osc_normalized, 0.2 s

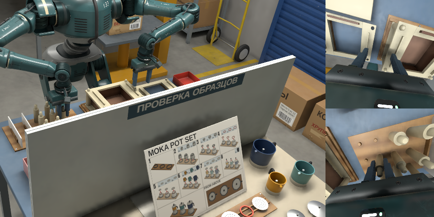R 349 -246 48, -1 0 -100, 1 -100 0, 22. L 355 138 118, 0 -1 -100, 1 -100 1, 64. Base. Camera 1571 -776 1067, -61 54 -58, 58 80 14

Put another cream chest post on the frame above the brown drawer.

[0.004, 0.002, -0.003, 0.000, 0.000, 0.000, 0.77, -0.023, 0.275, -0.049, 0.000, 0.000, 0.000, -0.17, 0.000, 0.000, 0.000]
